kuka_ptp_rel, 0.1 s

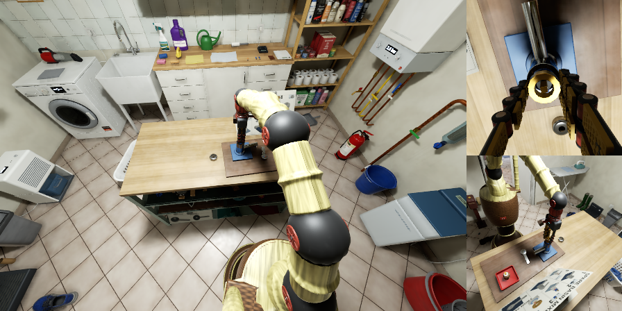R joints -23 31 29 58 0 62 -78, 697 281 1017, 0 0 -100, -98 -18 0, 40. Torso joints 255. Camera 52 209 1736, 57 11 -81, 19 -98 0

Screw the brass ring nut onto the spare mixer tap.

PTP_REL {A1 0.00, A2 0.11, A3 0.13, A4 0.05, A5 0.00, A6 -0.29, A7 0.00}
GRIP(0.6)
